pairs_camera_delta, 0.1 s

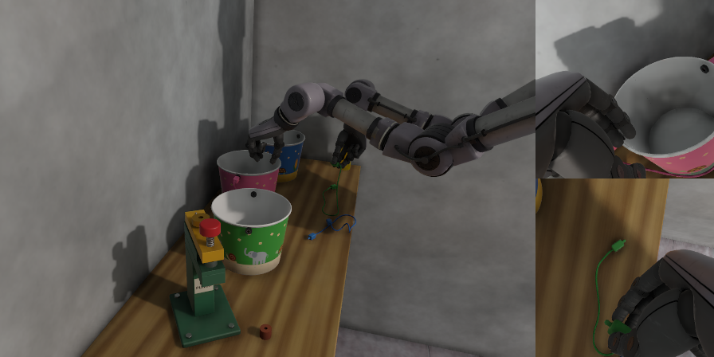R 211 -51 1327, -50 85 -17, 43 41 80, 8, tips 15 36 124, 22 60 125, 5 59 125, -12 42 56, -28 39 51. L -5 -57 1166, -3 85 53, 87 29 -40, 26, tips 15 -26 124, 22 -67 125, 5 -67 125, -11 -40 66, -27 -38 60. Base. Camera 627, 4 -91 -41

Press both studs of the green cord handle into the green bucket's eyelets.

R: position x=+1 y=+0 z=+1 rotation rx=+0.1 ry=+0.0 rz=+0.0 grip=-8 thumb thumb_x=+2 thumb_y=+19 thumb_z=-7 index index_x=-1 index_y=-11 index_z=-4 middle middle_x=+0 middle_y=-9 middle_z=-4 ring ring_x=+0 ring_y=-1 ring_z=+0 little little_x=+0 little_y=+0 little_z=+1 | L: position x=+1 y=+0 z=+1 rotation rx=+0.1 ry=+0.0 rz=+0.0 grip=+1 thumb thumb_x=+0 thumb_y=+0 thumb_z=+0 index index_x=+0 index_y=+0 index_z=+0 middle middle_x=+0 middle_y=-1 middle_z=+0 ring ring_x=+0 ring_y=+0 ring_z=+0 little little_x=+0 little_y=+0 little_z=-1 | base forward=-8 left=-19 turn_left=-6.2
